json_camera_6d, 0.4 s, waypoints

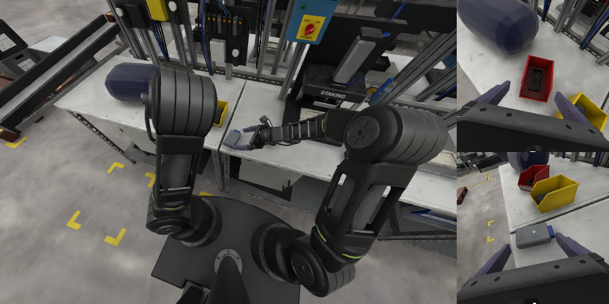R 63 -68 776, -68 2 74, 46 -77 44, 110. L -253 -253 766, -20 -11 97, 95 -28 16, 110. Camera 687, 0 -50 -86
{"right": {"position": [0.063, -0.068, 0.776], "rotation": [-0.572, -0.641, -0.512, 0.462, -0.768, 0.444], "gripper": 0.110}, "left": {"position": [-0.253, -0.253, 0.766], "rotation": [-0.252, -0.955, -0.159, 0.947, -0.277, 0.163], "gripper": 0.110}}

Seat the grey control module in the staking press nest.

{"right": {"position": [0.048, -0.065, 0.796], "rotation": [-0.572, -0.641, -0.512, 0.463, -0.767, 0.444], "gripper": 0.110}, "left": {"position": [-0.253, -0.254, 0.766], "rotation": [-0.253, -0.954, -0.159, 0.947, -0.278, 0.163], "gripper": 0.110}}
